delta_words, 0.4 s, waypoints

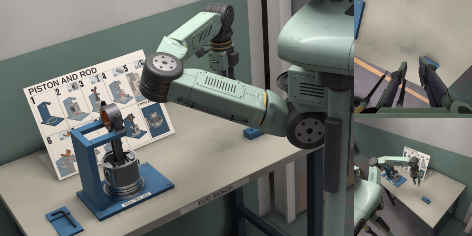R 61 768 1575, 0 100 -1, 47 1 88, 28. Base. Camera 1711, -5 47 88, 99 11 0

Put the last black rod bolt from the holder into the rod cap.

R right 117 down 105 away 60 tipaway 1 B500500500
